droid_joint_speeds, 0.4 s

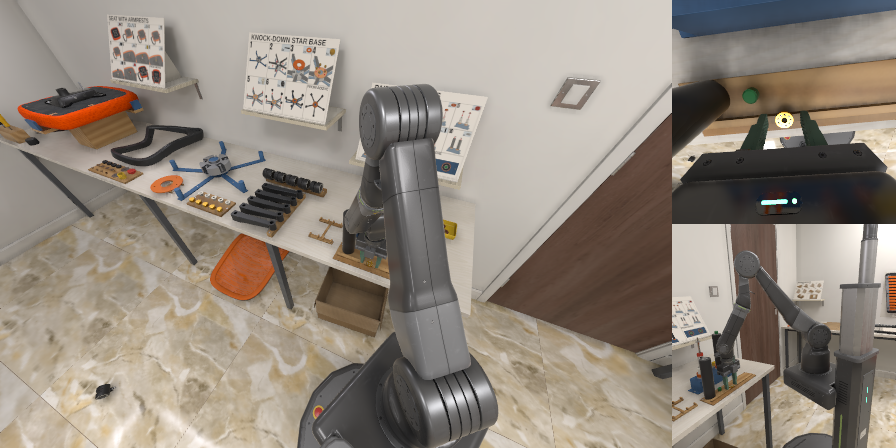R joints -62 51 101 0 28 39, 321 348 28, 0 0 -100, 38 -93 0, 46. Torso joints 451. Base. Camera -115 62 744, 47 51 -72, 73 -68 0

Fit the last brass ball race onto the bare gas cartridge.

[0.00, 0.00, -0.01, 0.00, 0.01, 0.00, 0.84, 0.000, 0.000, 0.000, 0.000]
